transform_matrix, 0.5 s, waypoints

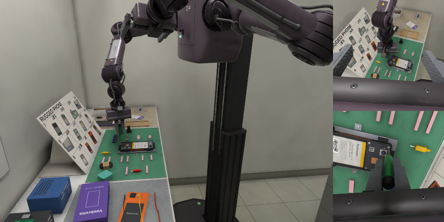R 420 -108 113, 0 0 -100, 100 9 0, 14. L 352 174 557, 15 -88 -45, -99 -11 -13, 110. Base. Camera 504 862 562, -30 -89 -34, -95 32 0
right matrix: -0.090 0.996 -0.001 0.420 0.996 0.090 0.002 -0.108 0.002 -0.001 -1.000 0.113; gripper: 0.014
left matrix: -0.065 -0.986 0.154 0.352 -0.463 -0.107 -0.880 0.174 0.884 -0.128 -0.450 0.557; gripper: 0.110
base: 0.000 0.000 0.000

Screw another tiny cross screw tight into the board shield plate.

right matrix: -0.087 0.996 -0.001 0.420 0.996 0.087 0.001 -0.108 0.001 0.000 -1.000 0.105; gripper: 0.000
left matrix: -0.066 -0.986 0.154 0.352 -0.464 -0.106 -0.880 0.174 0.883 -0.130 -0.450 0.557
